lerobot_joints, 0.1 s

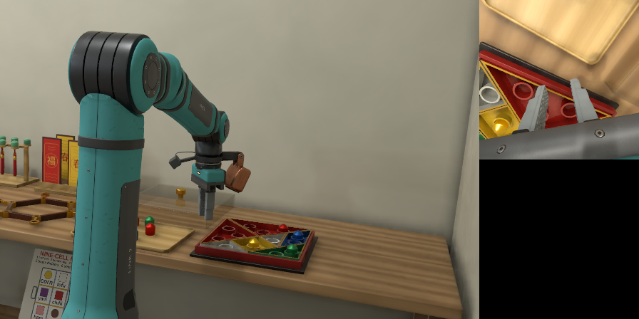R joints -19 -2 111 -1 71 52, 589 184 72, 0 -1 -100, 53 85 -1, 31. Camera -536 -620 468, 83 53 -18, 54 -84 7
{"j1.pos": -19.5, "j2.pos": -2.0, "j3.pos": 111.3, "j4.pos": -0.7, "j5.pos": 70.5, "j6.pos": 51.7, "grip.pos": 29}

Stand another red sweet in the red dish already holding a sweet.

{"j1.pos": -27.4, "j2.pos": -2.9, "j3.pos": 113.1, "j4.pos": -0.2, "j5.pos": 69.7, "j6.pos": 59.4, "grip.pos": 29}
